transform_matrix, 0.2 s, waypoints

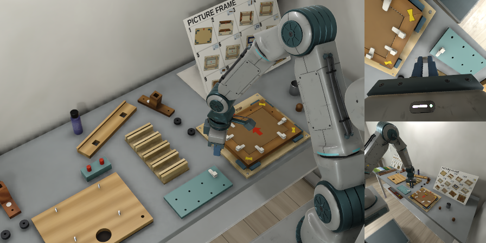R 492 0 74, 1 0 -100, -66 75 -1, 11. Base. Camera -223 643 1224, 55 -40 -73, -58 -81 0
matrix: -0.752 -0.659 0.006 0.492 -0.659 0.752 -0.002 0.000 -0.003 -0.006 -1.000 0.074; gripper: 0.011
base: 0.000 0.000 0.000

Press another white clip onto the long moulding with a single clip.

matrix: -0.900 -0.435 0.005 0.504 -0.435 0.900 -0.004 -0.028 -0.003 -0.006 -1.000 0.074; gripper: 0.000
